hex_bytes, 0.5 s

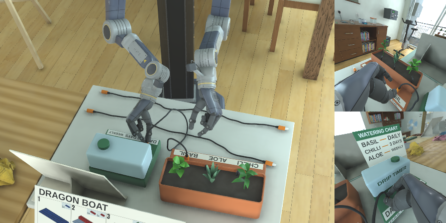R -133 1208 943, 26 69 -67, -93 0 -36, 0, tips 18 34 125, 17 52 126, 7 45 65, -10 42 58, -21 41 53. L 44 1136 922, -53 70 -49, -68 -1 73, 12, tips 15 -27 124, 15 -66 126, 7 -43 74, -10 -41 65, -21 -39 59. Base. Camera 2045, -3 75 66, 100 5 0

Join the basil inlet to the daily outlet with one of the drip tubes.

8348047C3800800800E3E7F472481E7DD9318268007EF86E8017F183C8007EF847800800800800800800DE7800800800800800800800800800800800800800800800800800800
